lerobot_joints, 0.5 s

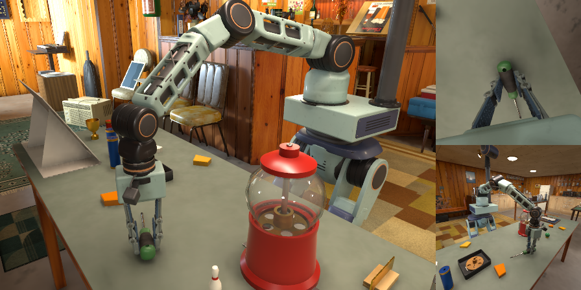R joints 6 72 27 59 -33 57 -50, 670 75 24, -1 -2 -100, 96 -28 0, 30. Torso joints 379. Base. Camera 864 665 486, -51 -78 -36, -84 55 0
{"j1.pos": 5.7, "j2.pos": 72.0, "j3.pos": 27.2, "j4.pos": 58.6, "j5.pos": -32.8, "j6.pos": 56.6, "j7.pos": -50.4, "grip.pos": 22, "t1.pos": 379.1, "forward.pos": 0.0, "left.pos": 0.0, "turn_left.pos": 0.0}

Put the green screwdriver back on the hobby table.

{"j1.pos": 6.1, "j2.pos": 71.9, "j3.pos": 27.5, "j4.pos": 59.1, "j5.pos": -32.6, "j6.pos": 55.9, "j7.pos": -50.6, "grip.pos": 44, "t1.pos": 379.1, "forward.pos": -0.1, "left.pos": 0.0, "turn_left.pos": 0.0}
